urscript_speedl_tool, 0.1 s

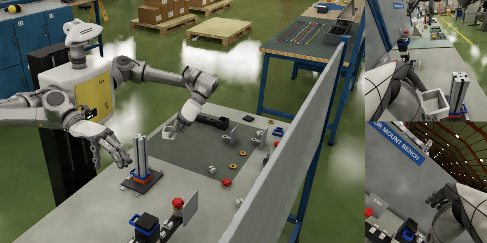R -196 595 799, 35 89 -28, 77 -45 -45, 104, tips 9 -10 133, 25 112 135, 6 113 135, -11 113 131. L -32 707 1162, -48 87 11, 21 -1 98, 29, tips 13 -18 134, 15 -78 135, 7 -48 68, -11 -47 60. Base. Camera 940, 1 50 87, 100 -1 0

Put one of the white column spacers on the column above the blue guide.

speedl(in_tool([0.000, 0.000, 0.000, 0.00, 0.00, 0.00]), a=5) # right
rq_move(0) # right
set_thumb([0.000, 0.000, 0.000]) # right
set_index([0.000, 0.000, 0.000]) # right
set_middle([0.000, 0.000, 0.000]) # right
set_ring([0.000, 0.000, 0.000]) # right
speedl(in_tool([0.191, -0.106, 0.037, -0.27, -0.01, 0.45]), a=5) # left
rq_move(220) # left
set_thumb([0.000, 0.000, 0.000]) # left
set_index([0.000, 0.000, 0.000]) # left
set_middle([0.000, 0.000, 0.000]) # left
set_ring([0.000, 0.000, 0.000]) # left
set_base([0.000, 0.000, 0.00])
